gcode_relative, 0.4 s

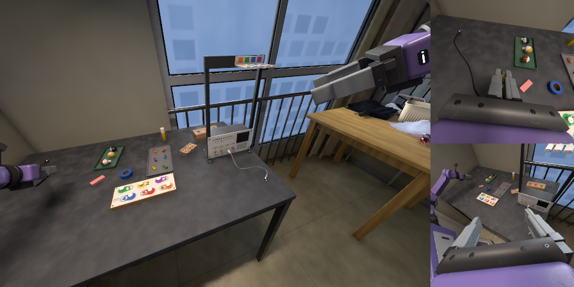R 441 -204 1182, 42 72 -55, 86 -50 0, 94. L 524 633 862, 78 20 -60, 24 -97 0, 9. Base. Camera 138 2 1256, 82 1 -57, 1 -100 0

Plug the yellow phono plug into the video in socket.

T2 G91 G1 X-56.9 Y-51.8 Z58.3 A0.2 B0.0 C0.8 S0.0
